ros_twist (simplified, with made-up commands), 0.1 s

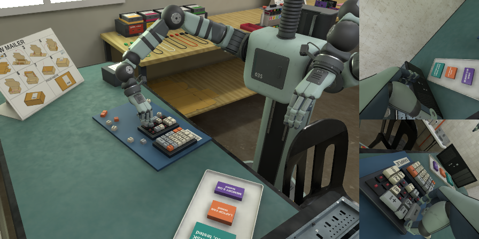R 526 -255 57, -1 -1 -100, -1 100 -1, 22, tips 13 15 104, 13 63 105, 5 36 58, -8 34 52. L 439 280 309, 0 0 -100, -100 0 0, 81, tips 13 10 103, 18 -89 104, 3 -89 105, -11 -90 102. Base. Camera 1069 532 686, -57 -62 -55, -74 67 2

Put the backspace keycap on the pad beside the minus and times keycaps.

right_twist: {linear: {x: 0.002, y: -0.005, z: -0.024}, angular: {x: 0.00, y: 0.00, z: -0.03}}
right_gripper: {position: 0.023}
right_thumb: {thumb_x: 0.000, thumb_y: 0.000, thumb_z: 0.000}
right_index: {index_x: 0.000, index_y: 0.011, index_z: 0.000}
right_middle: {middle_x: 0.000, middle_y: 0.000, middle_z: 0.000}
right_ring: {ring_x: 0.000, ring_y: 0.000, ring_z: 0.000}
left_twist: {linear: {x: 0.000, y: 0.000, z: 0.000}, angular: {x: 0.00, y: 0.00, z: 0.00}}
left_gripper: {position: 0.081}
left_thumb: {thumb_x: 0.000, thumb_y: 0.000, thumb_z: 0.000}
left_index: {index_x: 0.000, index_y: 0.000, index_z: 0.000}
left_middle: {middle_x: 0.000, middle_y: 0.000, middle_z: 0.000}
left_ring: {ring_x: 0.000, ring_y: 0.000, ring_z: 0.000}
cmd_vel: {linear: {x: 0.000, y: 0.000}, angular: {z: 0.00}}
